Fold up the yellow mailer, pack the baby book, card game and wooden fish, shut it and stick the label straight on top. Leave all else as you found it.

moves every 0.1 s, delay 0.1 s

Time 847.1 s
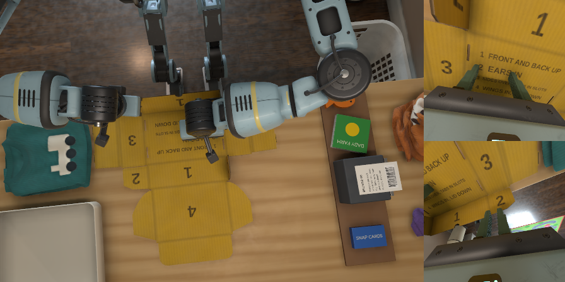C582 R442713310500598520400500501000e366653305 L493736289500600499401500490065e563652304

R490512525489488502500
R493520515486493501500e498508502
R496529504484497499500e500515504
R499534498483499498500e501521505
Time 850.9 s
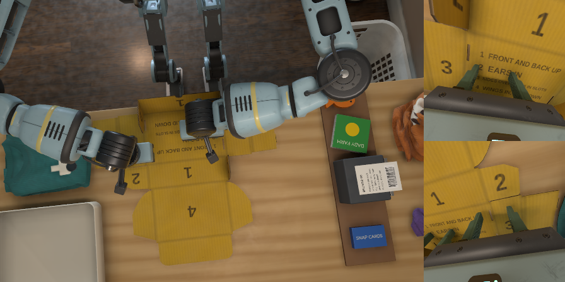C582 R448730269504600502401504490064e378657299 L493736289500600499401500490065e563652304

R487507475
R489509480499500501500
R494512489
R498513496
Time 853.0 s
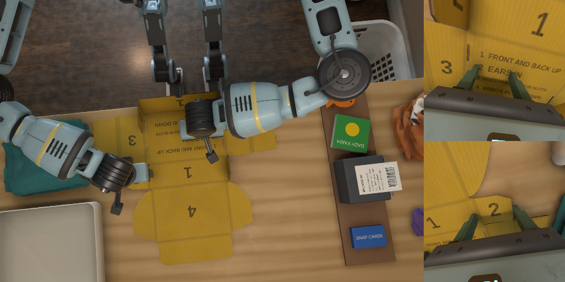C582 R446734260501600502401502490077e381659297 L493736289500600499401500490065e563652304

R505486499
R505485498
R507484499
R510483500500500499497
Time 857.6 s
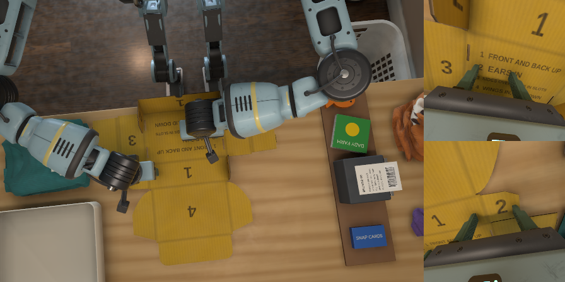C582 R449735261502600502401502490076e384660297 L493736289500600499401500490065e563652304

R484501498
R485502498
R492503498
R501503499
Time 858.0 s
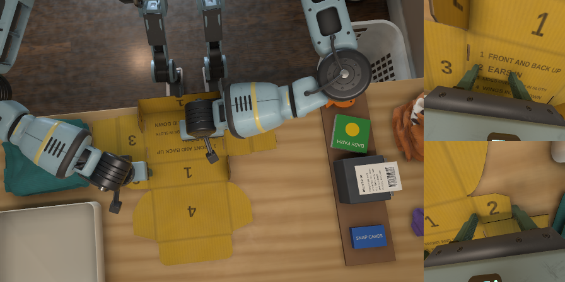C582 R444735261502600502401503490076e380660298 L493736289500600499401500490065e563652304

R507502499
R511502500
R511502500
R511502500
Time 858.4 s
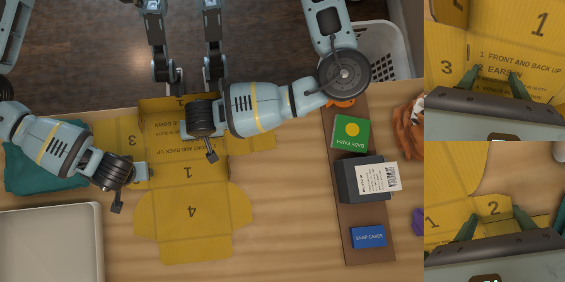C582 R446735261501600502401501490077e381660298 L493736289500600499401500490065e563652304

hold
hold
hold
R507502501
R504501500e499497500
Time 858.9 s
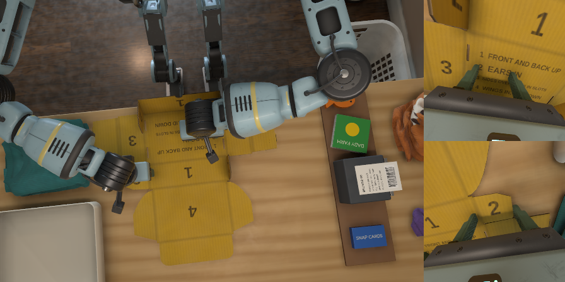C582 R446735260501600502401501490078e382660297 L493736289500600499401500490065e563652304

R504497500
R505492500
R507487500
R509485500
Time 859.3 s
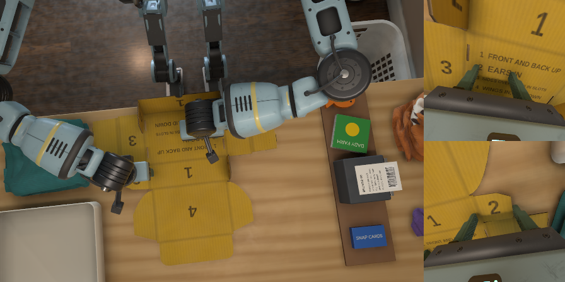C582 R446732261501600502401501490077e381658297 L493736289500600499401500490065e563652304

R511484500
R513482501500500498497
R516481501500500497500
R516481500500500497492
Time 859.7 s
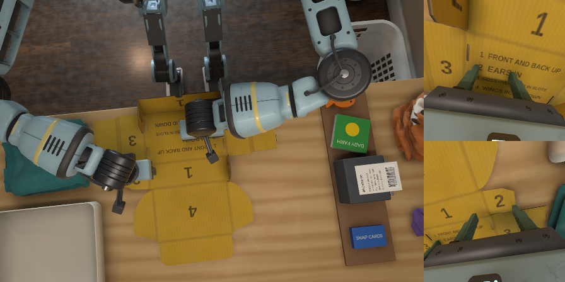C582 R451724261503600502401503490074e383655296 L493736289500600499401500490065e563652304

R521487500501500494500
R526494501501500491485e506501498
R528505502501500490500e507506499
R528512502501500490490
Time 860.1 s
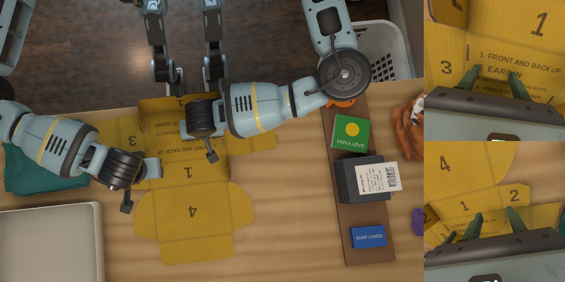C582 R461721262514599503402514490052e386655295 L493736289500600499401500490065e563652304

R525518502501500491500
R521521501501500492500
R515522501501500495500
R509520500500500497500
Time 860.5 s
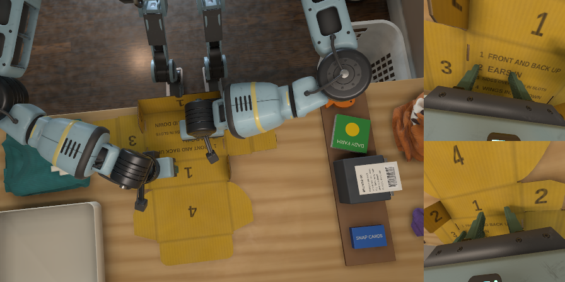C582 R470729263525597504404525490043e389662295 L493736289500600499401500490065e563652304

R504513499
hold
hold
hold
R479496497500500505512
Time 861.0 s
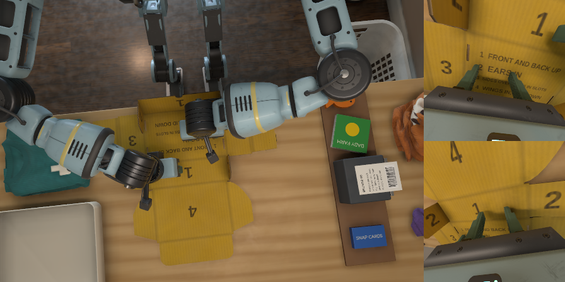C582 R471732263526597504404526490043e390664296 L493736289500600499401500490065e563652304

R459492495500500510524e481484501
R449495493499500512500e477483503
R449502494499500512517e479489505
R455507494499500511500e483494506
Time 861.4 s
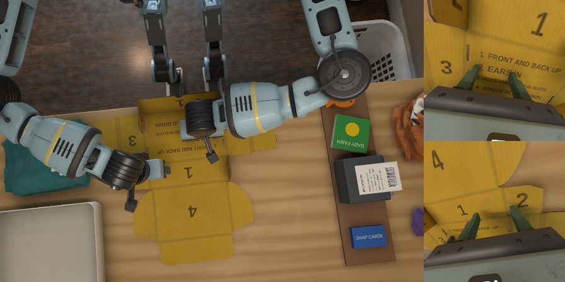C582 R455730262512599502401512490074e381658297 L493736289500600499401500490065e563652304

R465510495500500508500e489498505
R480513497500500505500
R493514499
R500510499
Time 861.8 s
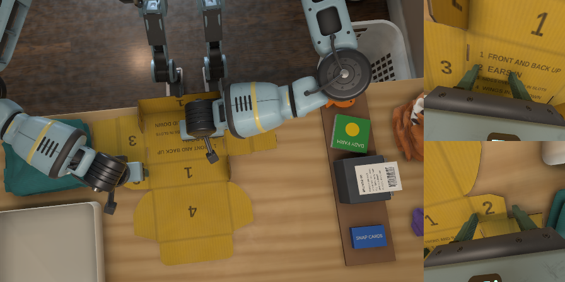C582 R442734260502600502401502490076e378659299 L493736289500600499401500490065e563652304

hold
hold
R505503500
R509502500
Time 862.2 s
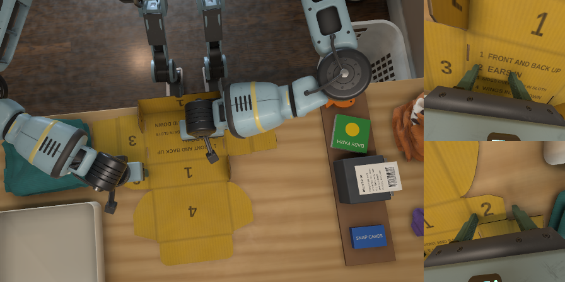C582 R442735260502600501401503490075e378659299 L493736289500600499401500490065e563652304

R513503500
R512503500
R508503500
hold
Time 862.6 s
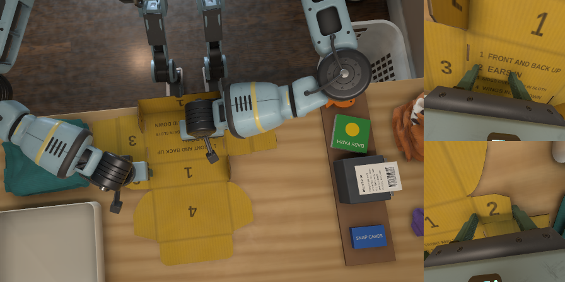C582 R446735261502600501401502490076e381660298 L493736289500600499401500490065e563652304

R504503500
hold
R504502500
R504499500501500498500
R503496500501500497500
R503492500501500494500
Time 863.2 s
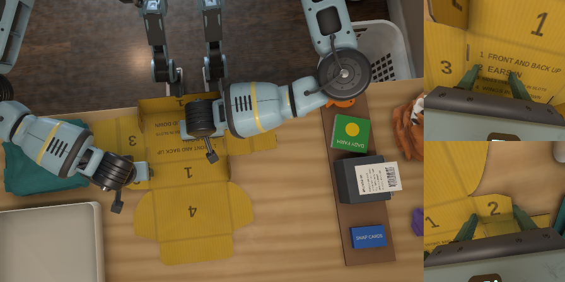C582 R446735261502600502401502490076e381660298 L493736289500600499401500490065e563652304

R504488500501500491500
R504486499501500489500
R505485499502500487500
R507483500502500485500
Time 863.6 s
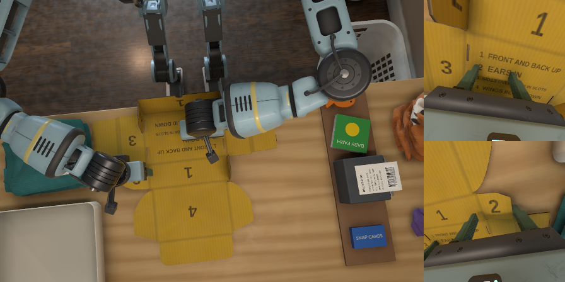C582 R446729261515599503402515490076e375659301 L493736289500600499401500490065e563652304

R508482500502500485500
R507488500501500490500
R504496499
hold
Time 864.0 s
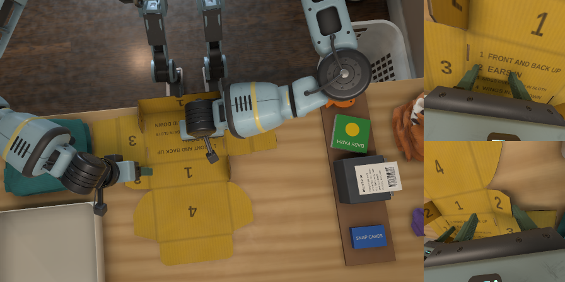C582 R449723261531595505405531490076e370659303 L493736289500600499401500490065e563652304

hold
R501501499500500499500
R502499499500500498500e499497499
R507493499501500494500
